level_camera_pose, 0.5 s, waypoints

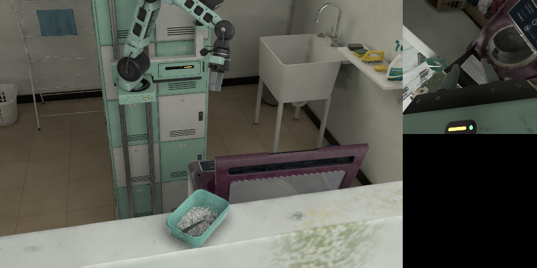R 74 802 1481, -14 89 -44, 40 46 79, 50. Camera 2211, 1 57 82, 100 -2 0
R518700620486589456540546579050

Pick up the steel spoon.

R511708589492581442511559580038
